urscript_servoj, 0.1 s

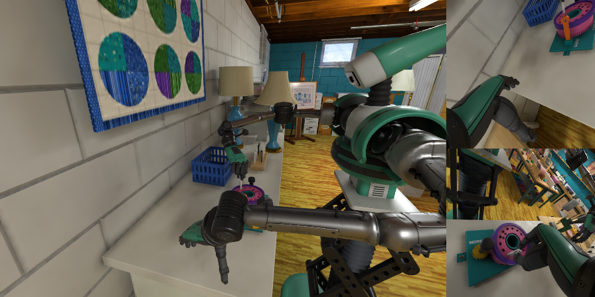R joints 92 13 -99 61 133 -83 -95, 462 30 139, -1 2 -100, -73 68 3, 1, tips 16 35 124, 16 57 125, 6 45 63, -10 43 56, -22 42 51. L joints 30 90 -36 92 116 -54 -48, 445 456 136, 0 1 -100, -77 63 1, 96, tips 15 17 120, 21 -111 122, 4 -112 123, -12 -112 118, -28 -109 99. Torso joints 355. Base. Camera 303 800 548, 28 -90 -34, -96 -29 -1
servoj([1.6015, 0.2186, -1.7294, 1.0574, 2.3262, -1.4472, -1.6493]) # right
rq_move(253) # right
set_thumb([0.016, 0.035, 0.124]) # right
set_index([0.016, 0.057, 0.125]) # right
set_middle([0.006, 0.045, 0.063]) # right
set_ring([-0.010, 0.043, 0.056]) # right
set_little([-0.022, 0.042, 0.051]) # right
servoj([0.5273, 1.5763, -0.6315, 1.6094, 2.0243, -0.9475, -0.8315]) # left
rq_move(0) # left
set_thumb([0.015, 0.017, 0.120]) # left
set_index([0.021, -0.111, 0.122]) # left
set_middle([0.004, -0.112, 0.123]) # left
set_ring([-0.012, -0.112, 0.118]) # left
set_little([-0.028, -0.109, 0.099]) # left
set_torso([0.355])
set_base([0.000, 0.000, 0.0000])

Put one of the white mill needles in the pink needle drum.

servoj([1.6019, 0.2176, -1.7289, 1.0559, 2.3263, -1.4475, -1.6491]) # right
rq_move(254) # right
set_thumb([0.017, 0.042, 0.122]) # right
set_index([0.017, 0.051, 0.123]) # right
set_middle([0.006, 0.044, 0.064]) # right
set_ring([-0.010, 0.043, 0.055]) # right
set_little([-0.021, 0.041, 0.052]) # right
set_middle([0.004, -0.111, 0.123]) # left
set_ring([-0.013, -0.112, 0.119]) # left
set_base([0.000, 0.000, 0.0001])
